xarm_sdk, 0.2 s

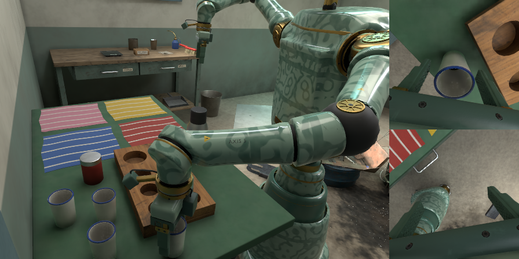R 405 -388 1062, 5 0 -100, 0 -100 0, 110. L 558 425 854, -1 -1 -100, -42 -91 1, 78. Base. Camera 581 804 1297, -13 -88 -45, -99 11 6
right.set_servo_cartesian([405.4, -388.5, 1061.9, -179.8, -2.9, 0.0])
right.set_gripper_position(850)
left.set_servo_cartesian([557.9, 425.3, 854.0, 179.3, 0.0, -24.8])
left.set_gripper_position(604)
base.move(0.0, 0.0, 0.0)

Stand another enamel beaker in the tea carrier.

right.set_servo_cartesian([405.4, -388.6, 1061.9, -179.8, -2.9, 0.0])
left.set_servo_cartesian([558.3, 425.4, 854.4, 179.3, 0.0, -24.8])
left.set_gripper_position(565)
